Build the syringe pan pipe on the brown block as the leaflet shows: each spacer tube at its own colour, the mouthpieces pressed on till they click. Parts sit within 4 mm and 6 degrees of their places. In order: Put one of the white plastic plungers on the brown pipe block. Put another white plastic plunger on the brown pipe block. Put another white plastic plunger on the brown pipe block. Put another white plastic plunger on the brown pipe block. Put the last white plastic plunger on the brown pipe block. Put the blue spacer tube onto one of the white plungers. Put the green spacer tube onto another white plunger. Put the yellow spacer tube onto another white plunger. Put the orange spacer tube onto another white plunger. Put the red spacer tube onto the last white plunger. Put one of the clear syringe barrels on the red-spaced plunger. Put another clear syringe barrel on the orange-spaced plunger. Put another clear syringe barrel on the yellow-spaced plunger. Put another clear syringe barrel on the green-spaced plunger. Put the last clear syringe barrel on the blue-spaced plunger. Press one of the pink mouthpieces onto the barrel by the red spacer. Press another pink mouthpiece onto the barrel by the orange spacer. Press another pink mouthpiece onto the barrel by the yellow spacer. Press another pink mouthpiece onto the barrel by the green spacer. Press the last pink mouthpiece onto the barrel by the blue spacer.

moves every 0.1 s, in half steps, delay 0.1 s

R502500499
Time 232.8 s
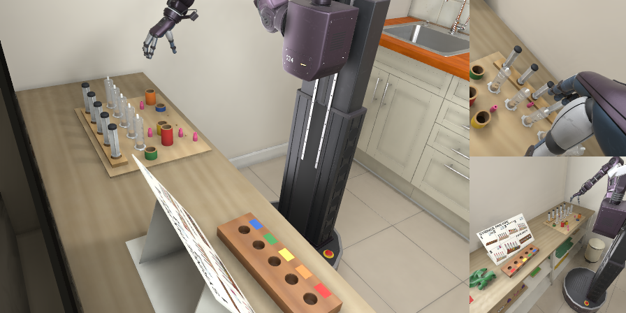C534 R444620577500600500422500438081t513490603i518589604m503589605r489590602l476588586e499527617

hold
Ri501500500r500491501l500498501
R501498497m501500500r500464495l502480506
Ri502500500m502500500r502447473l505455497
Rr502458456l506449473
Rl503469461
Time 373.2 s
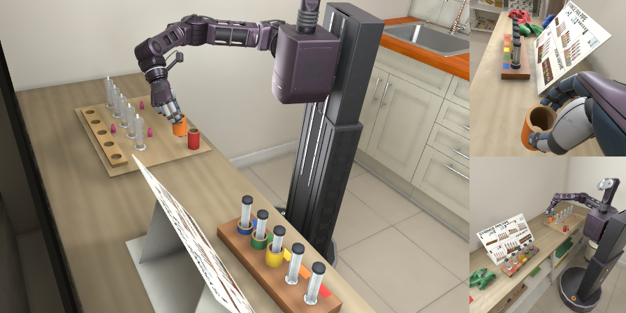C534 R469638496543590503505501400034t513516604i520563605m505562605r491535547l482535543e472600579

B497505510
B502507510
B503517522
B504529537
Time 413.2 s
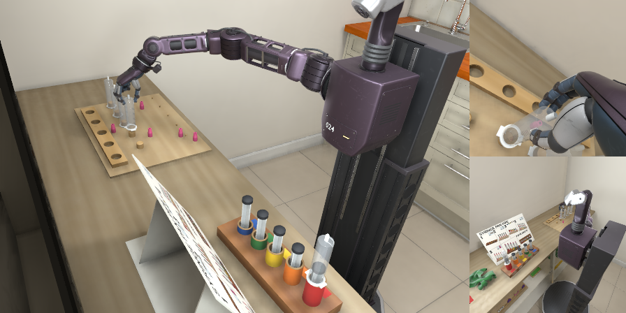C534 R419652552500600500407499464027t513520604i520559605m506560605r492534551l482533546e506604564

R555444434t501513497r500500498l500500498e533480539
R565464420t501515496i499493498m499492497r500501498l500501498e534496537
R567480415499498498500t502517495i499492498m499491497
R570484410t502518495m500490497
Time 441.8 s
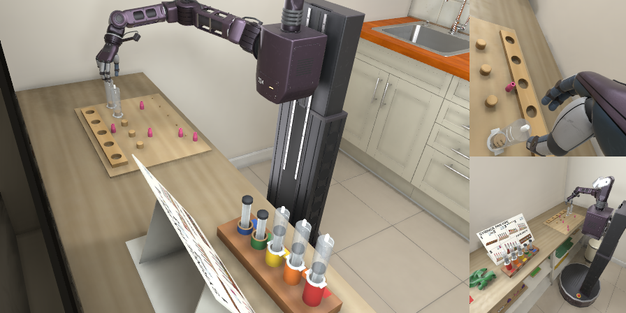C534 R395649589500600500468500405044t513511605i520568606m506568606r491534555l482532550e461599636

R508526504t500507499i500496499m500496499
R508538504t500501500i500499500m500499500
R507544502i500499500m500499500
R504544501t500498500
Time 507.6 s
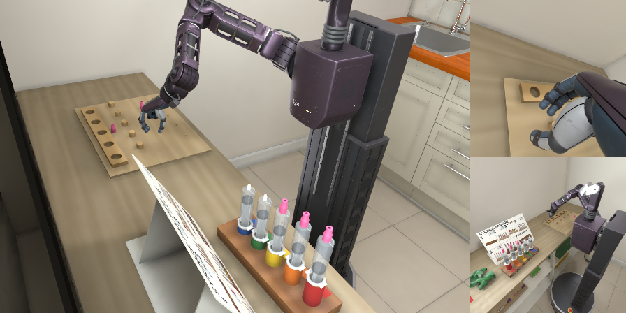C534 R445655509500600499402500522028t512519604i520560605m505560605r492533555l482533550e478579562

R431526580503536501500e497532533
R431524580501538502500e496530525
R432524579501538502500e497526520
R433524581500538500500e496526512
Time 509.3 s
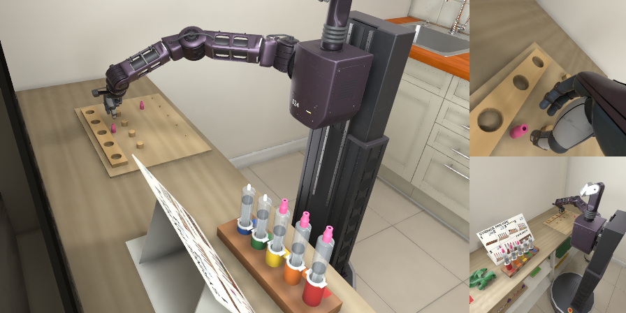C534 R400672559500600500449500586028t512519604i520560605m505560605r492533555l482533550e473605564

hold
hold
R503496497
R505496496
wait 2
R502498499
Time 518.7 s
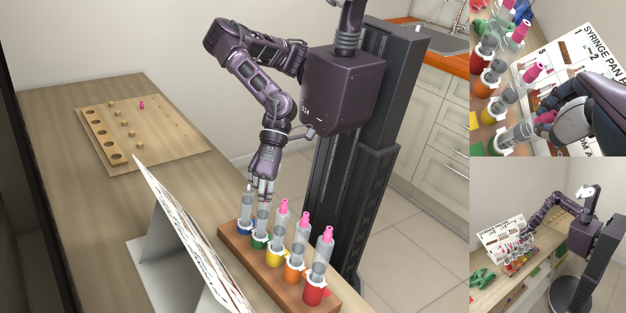C534 R526643420499600495467495406009t512528604i520548605m506552605r491536547l482535543e497580498

R502498499t500497500i500503500m500503500
R502484499t500495500i500505500m500505500
R501466502t500491500i500512500m500508500r500498502l501498502e507474508
R496440508t500493500i500509500m500506500r500499503l500499502
R489426517500502500500m500503500r500498506l500498505
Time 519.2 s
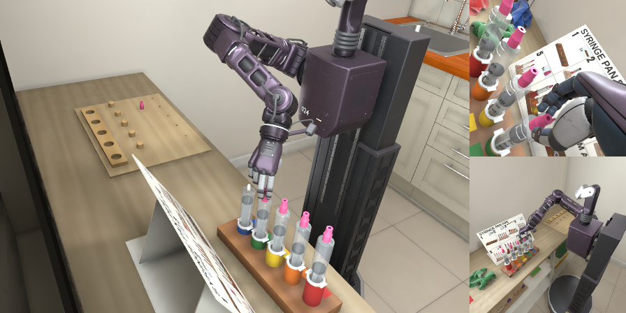C534 R526639420499600495467495406024t512521604i520557605m506559605r491535548l482534544e498577499

R467444539500514500500l500499503
R445478562500526500500r500500502
R432504577500530500500r500500502l501500501e471488568
R429520582502530499500e470496570
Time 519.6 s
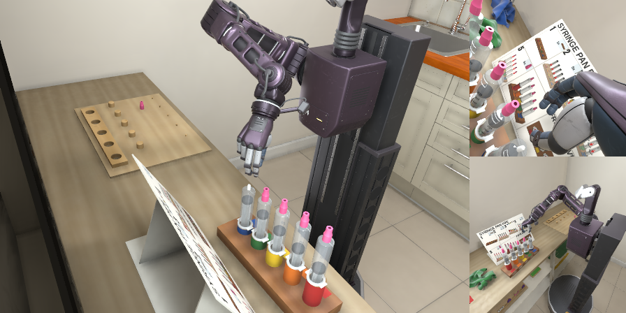C534 R515630432498600495453494412029t512519604i520560605m506560605r491534553l482533548e493570512

R429528582502530499500l500500501e470506570
R431530580502530499500r500500502l500500501e470512572
R427530581502532499500l500500501e473516573
R429530582502530499500r500500501l500500501e477518574
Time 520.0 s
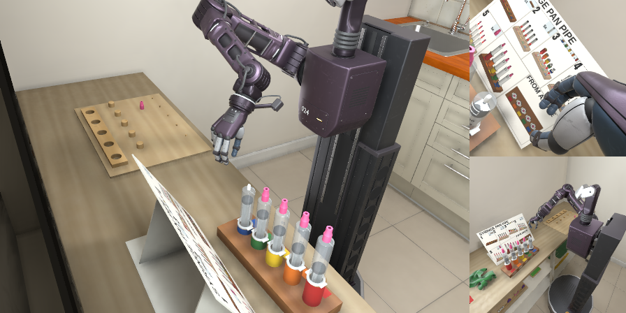C534 R502635447498600495437495422029t512519604i520560605m506560605r492534555l482533549e488572524

R429528582502530499500e482520574
R429528582502530499500e484522576
R431528580502530499500e488524574
R429528580502530499500l501500501e492526575
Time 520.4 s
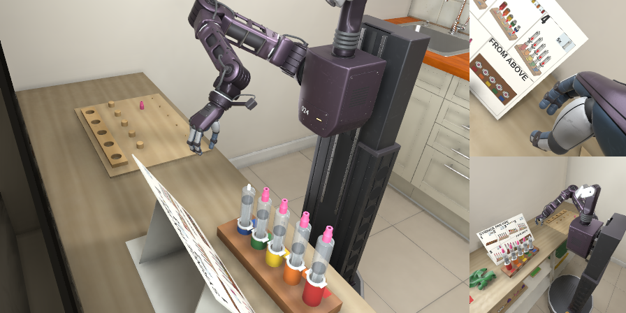C534 R486641464498600496422496438029t512518604i520560605m506560605r492534556l482533549e484576540

R429528580502530499500e497526571
R431528580502530499500e501526570
R431528580502530499500e504528566
R429528582502532499500e506530566
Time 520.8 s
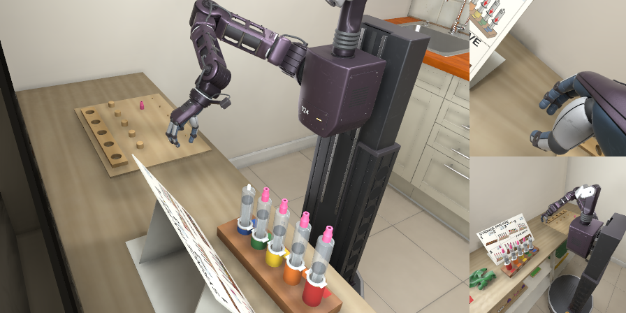C534 R471647481499600497410498456029t512518604i520560605m506560605r492534556l482533550e483582555

R429528580501532502500e509528561
R429528580501530502500e511528555
R429528580502530499500e512526551
R429528580502530499500
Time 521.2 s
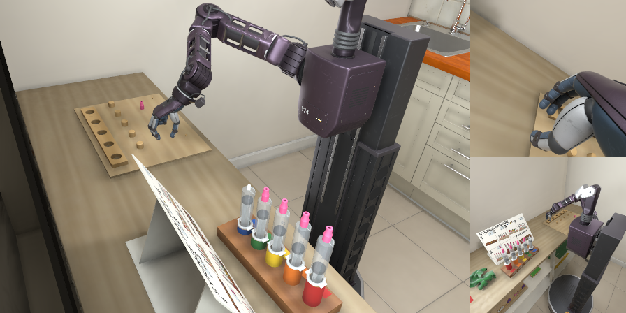C534 R455653498498600498403498477029t512518604i520560605m506560605r492534556l482533550e485588568

R429528582502530499500e511538543
R429528582502530499500
R429526580501530502500
R429526580501530502500e508530523
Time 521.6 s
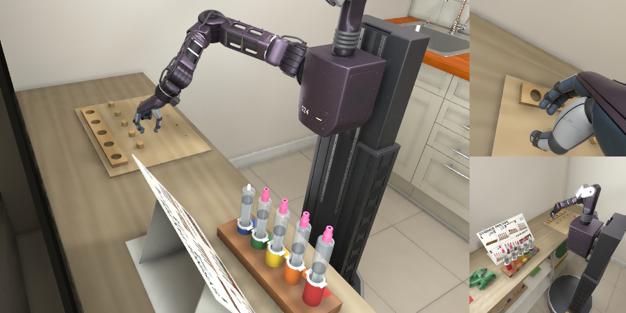C534 R440660516500600499400500499029t512518604i520560605m506560605r492534556l482533550e487594577

R429526580502530499500e505528515
R431528580502530499500
R428526578501530502500
R430526578501530502500
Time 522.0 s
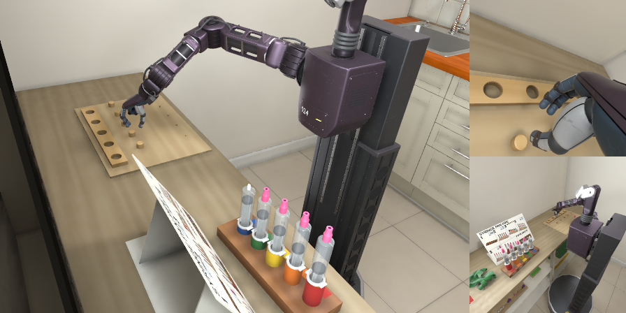C534 R424666533500600500402500520029t512518604i520560605m506560605r492534556l482533550e488600579

R436524571501528502500
R445520562502524499500
R460512544501516502500
R474508528501512502500e491500482
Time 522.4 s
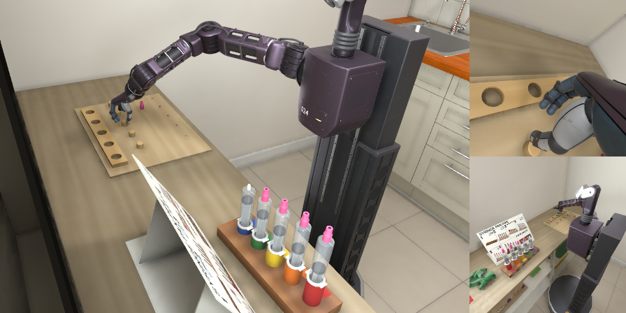C534 R410671548501600500408500539029t512518604i520560605m506560605r492534556l482533550e485604576

R489504510e493498487
hold
R502498499
hold
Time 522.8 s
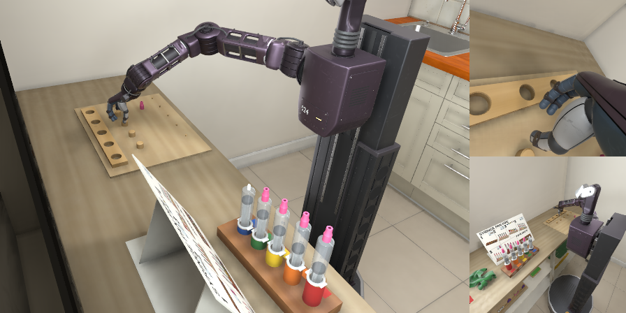C534 R409672550500600500409500541029t512518604i520560605m506560605r492534556l482533550e485604574

hold
B500498495
B500494482
B500489465
B500484450
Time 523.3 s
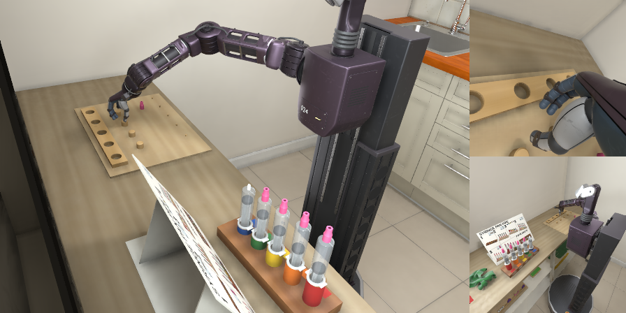C534 R409672554500600501410500543029t512518604i520560605m506560605r492534556l482533550e485604578

B500481442
B501481442
B501483449
B500488464
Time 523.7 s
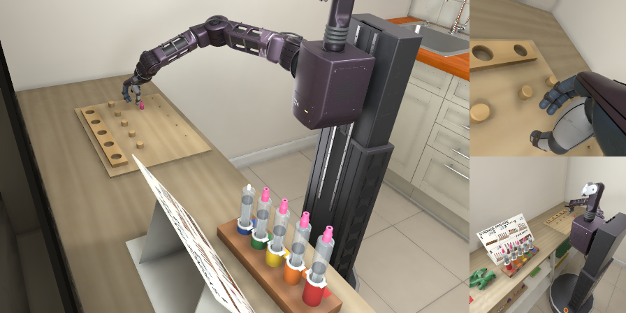C534 R414672591500600500418500558029t512518604i520560605m506560605r492534556l482533550e493604601

B500494481
hold
hold
hold
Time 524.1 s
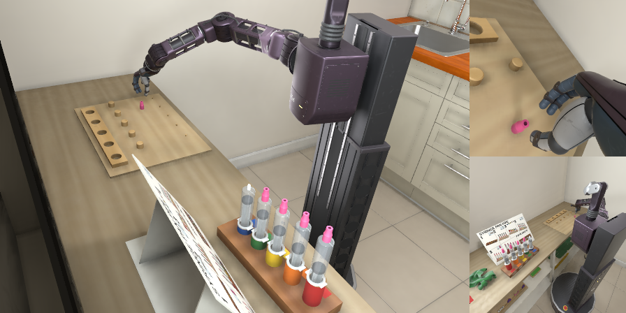C534 R418672606500600500423500563029t512518604i520560605m506560605r492534556l482533550e498604610

hold
hold
hold
hold
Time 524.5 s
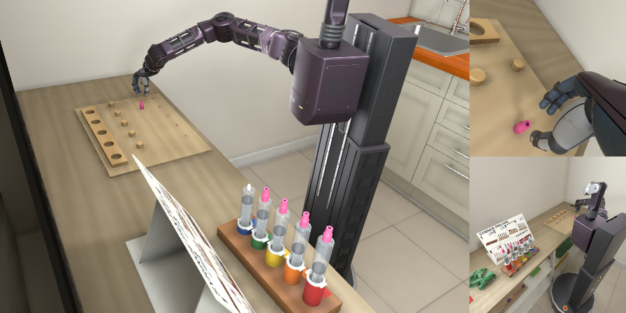C534 R418672606500600500423500563029t512518604i520560605m506560605r492534556l482533550e498604610

R499512498
R497526499t501504500i499498500m499497499r500500499l500500499
R497540497t500502500m500497500r500500499l500500499
R499546496t501503500m500498500
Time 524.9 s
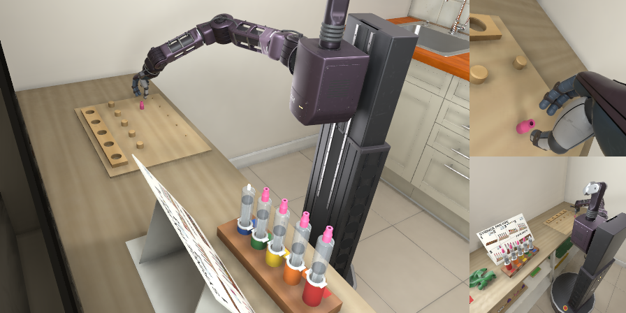C534 R417676606500600500423500563026t513520604i520559605m505559605r492534555l482533550e497605609

R501546497t500500501r500500501l500500501
R502538499t500503500i500499500m500499500r500501500l500500501
R502524499t500502500i501497500m500496500r500500501
R502512499t500504500i501496500m500496500
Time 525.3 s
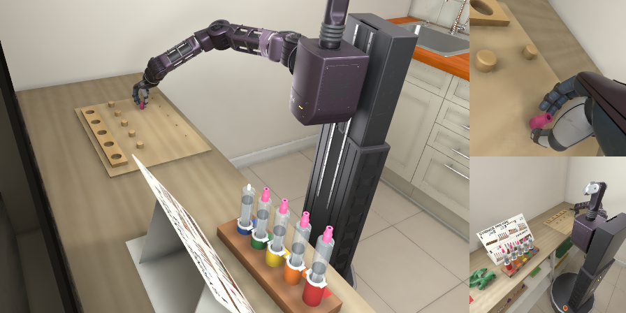C534 R417685606500600500422500563022t513522604i519557605m506557605r492534555l482533550e495610606

Rt500503500i500496500m500495500
R501500497t500503500i500496500m500495500
Rt500503500i500496500m500495500
Rt500503500i500496500m500495500
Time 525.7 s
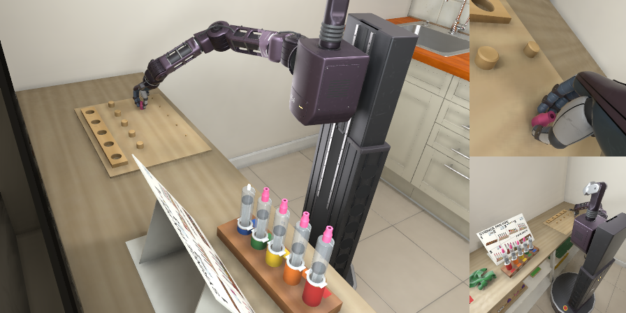C534 R417686605500600500422500563013t513525604i520551605m506551605r492534556l482533550e494611606

Rt500499500i500496500m500501500
hold
Rt500507498i499499499m499496498r500500499l500500499
Rt501513497i499498499m499493498r500500497l500500498
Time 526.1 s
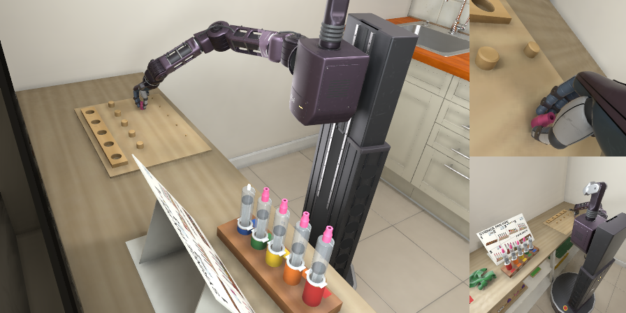C534 R417686605500600500422500563013t513524605i520549605m506551605r492534556l482533550e494611606

Rt501509498i499499499m500495499l501500498
Rt501508498i499497499r500500497l501500498
Rt500509498i499496499m500494498l501500498
Rt500510497i499495498m500494497r500500498
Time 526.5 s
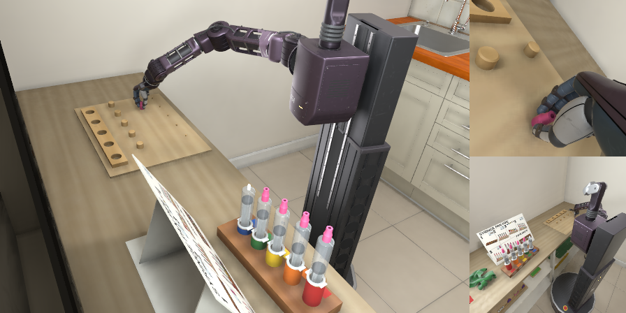C534 R417686605500600500422500563010t513527604i520550605m505550606r492534552l483533547e494611606

R502496499r500500498l500500498
R504484499r500500498
R506468494500498500500t501511497r500500498l500500498
R517458475500490500500m499494497r500500498
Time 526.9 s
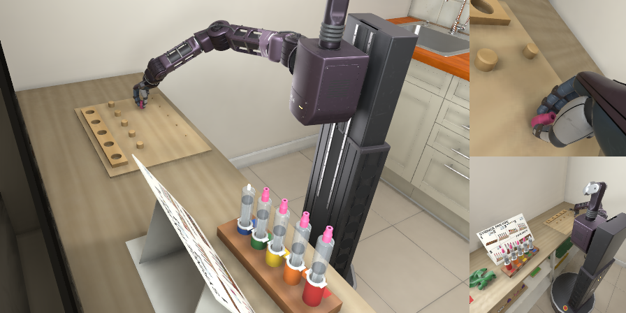C534 R417684605500600500422500563010t513527604i519549605m506550605r492533550l482533546e495611606

R530458451500482500500t501512496m499493497r500501498l500501498
R542464428500474500500
R552470412500468500500t501514496i499494499m500493497e520474521
R555474404500464500500t501514495i499494498r500501499l500501499e517476517
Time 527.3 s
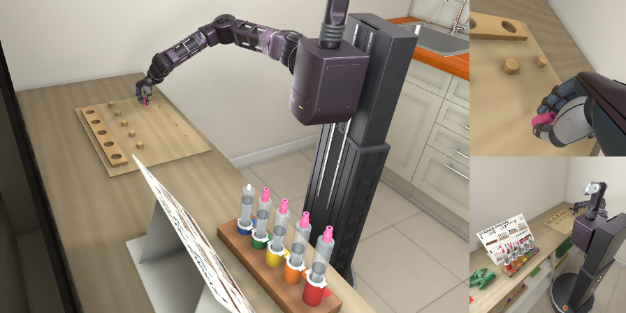C534 R423676594500600500414499551010t513527604i519550605m505549605r492534548l482534544e499606611

R557476403499464498500m500492497e513482512
R557478403499464498500e506490506
R556478402499464498500e503488501
R555478404500464500500m499492496r499501499
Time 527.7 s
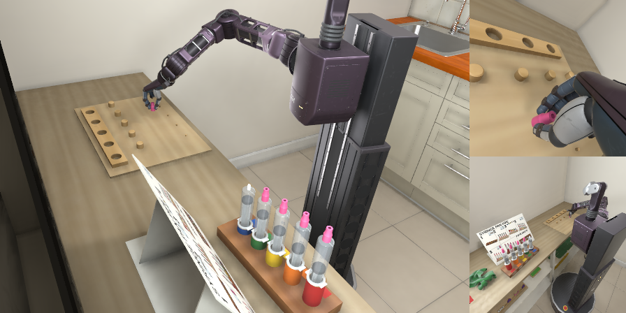C534 R435671575500600500404500528009t513528604i520550605m505550606r492535547l482535543e501602614

R555478404500464500500
R555478402499464498500
R555476402499462498500
R556478402499464498500e477482472
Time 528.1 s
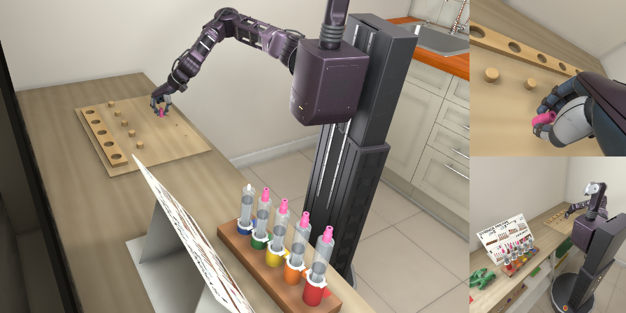C534 R446667555499600500400499502009t513528604i520550605m505549605r491536547l482535543e500600612

R555478404500464500500e475478466
R555478404500464500500e473480461
R555478404499464498500e473486459
R553476405499464498500e471480449
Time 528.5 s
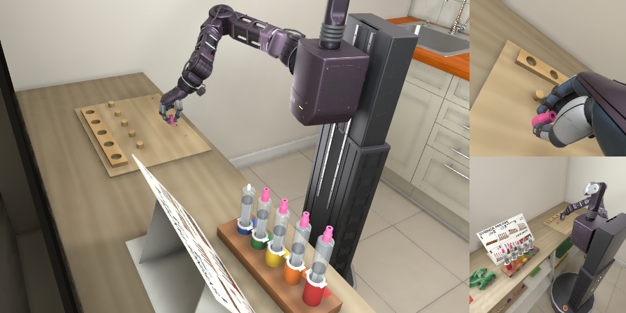C534 R457662535499600501403499476009t513528604i520550605m505549605r491536547l482535543e495596605

R555478404499464498500
R555476404500464500500
R555476404500466500500
R556478406500466500500e475478430
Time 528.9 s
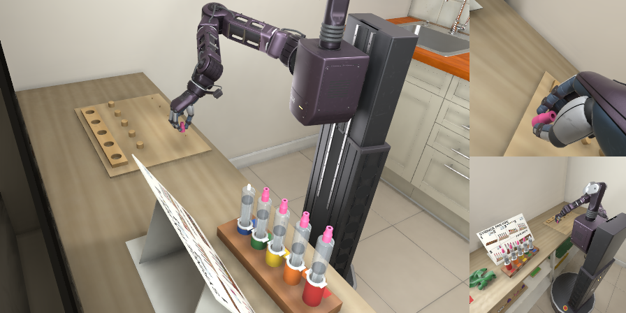C534 R469657515500600501412500452009t513528604i520550605m505549605r491536547l482535543e488592593

R556478406497464499500e481476428
R555476404497464499500e484476425
R555476402500464500500t500513496m500492496
R555476404500464500500
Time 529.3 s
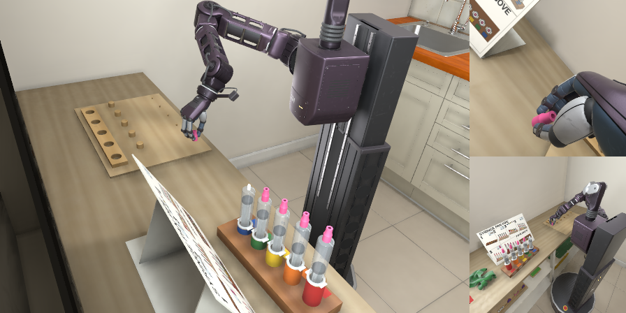C534 R482652493500600501429500429009t513528604i520549605m505549605r491536547l482535543e483587573

R555476404500464500500
R555476404498464501500e502482416
R555478404498466501500e506484420
R555478404499466498500e511486418
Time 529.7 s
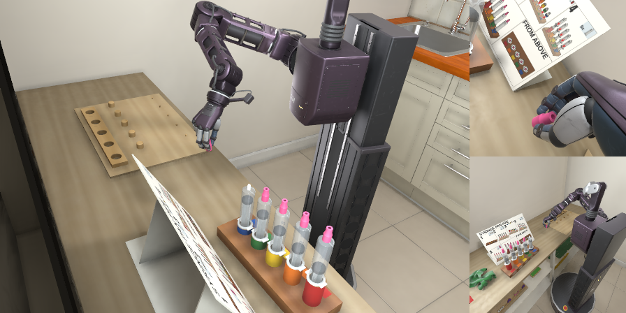C534 R491648476500600500447500415009t512527604i519549605m505549605r491536547l482535543e483584560

R555476404499464498500e514490419
R554476407498464501500e519492421
R556478406498464501500
R556478406500464500500
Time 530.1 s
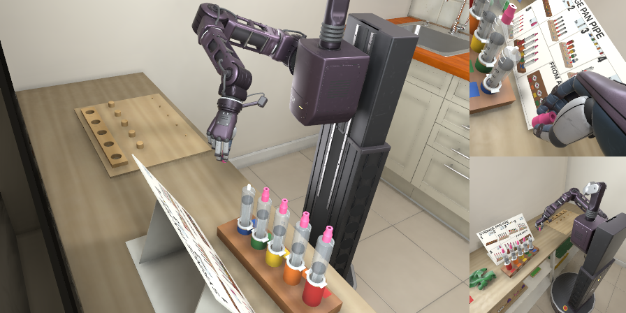C534 R503643457500600500470500405009t512527604i519549605m505549605r491536547l482535543e486581542

R554476407500466500500e519532421
R548480415498470501500e514552431
R542484428497474499500e517548439
R531488449498480501500e518526455
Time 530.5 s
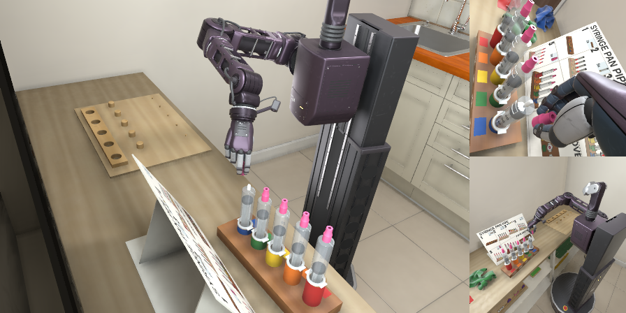C534 R514639438500600501493501400009t512527604i519549605m505549605r491536547l482535543e491587526

R520490467498486501500
R511496483
hold
hold
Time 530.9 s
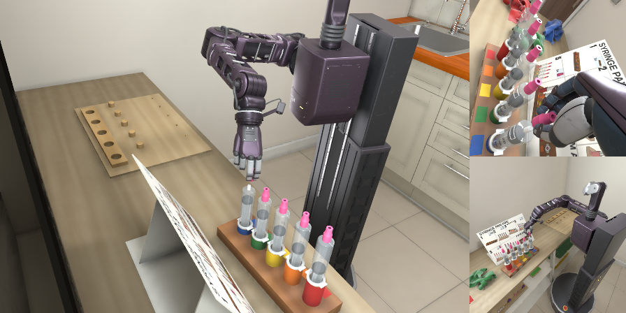C534 R517638432500600500502500400009t512527604i519549605m505549605r491536547l482535543e494591519

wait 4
R501500502
hold
R501500502
hold
